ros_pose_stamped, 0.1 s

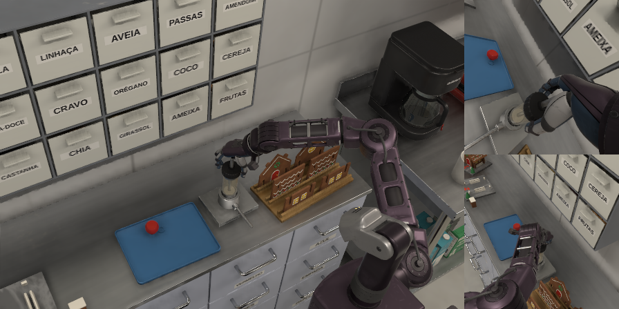R 595 -66 166, 0 -1 -100, 89 45 0, 61, tips 12 2 104, 20 76 105, 5 77 105, -8 34 55, -18 33 48. Base. Camera -207 556 1322, 54 -42 -73, -56 -83 6
pose: {position: {x: 0.5946, y: -0.0662, z: 0.1664}, orientation: {x: 0.522, y: 0.853, z: -0.004, w: 0.003}}
gripper: {position: 0.0614}
thumb: {thumb_x: 0.0124, thumb_y: 0.0023, thumb_z: 0.1044}
index: {index_x: 0.0201, index_y: 0.0760, index_z: 0.1053}
middle: {middle_x: 0.0051, middle_y: 0.0765, middle_z: 0.1052}
ring: {ring_x: -0.0079, ring_y: 0.0335, ring_z: 0.0548}
little: {little_x: -0.0182, little_y: 0.0331, little_z: 0.0483}
base: {forward: 0.0000, left: 0.0000, turn_left: 0.000}

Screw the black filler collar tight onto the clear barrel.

pose: {position: {x: 0.5958, y: -0.0667, z: 0.1662}, orientation: {x: 0.332, y: 0.943, z: -0.001, w: 0.001}}
thumb: {thumb_x: 0.0123, thumb_y: 0.0024, thumb_z: 0.1043}
index: {index_x: 0.0201, index_y: 0.0764, index_z: 0.1058}
middle: {middle_x: 0.0051, middle_y: 0.0766, middle_z: 0.1053}
ring: {ring_x: -0.0079, ring_y: 0.0336, ring_z: 0.0551}
little: {little_x: -0.0179, little_y: 0.0327, little_z: 0.0495}
